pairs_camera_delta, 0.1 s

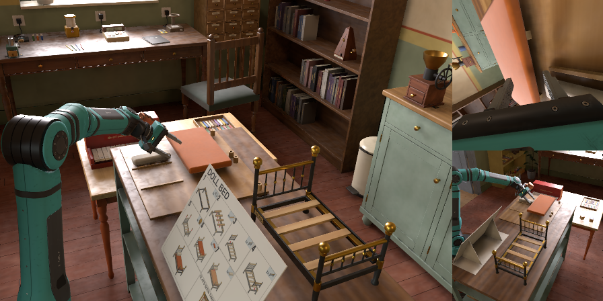R -204 -8 1660, 68 43 59, -62 77 15, 60. Base. Camera 889, 3 -87 -49

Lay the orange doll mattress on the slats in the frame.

position x=+4 y=+2 z=+3 | base forward=+0 left=+0 turn_left=+0.0
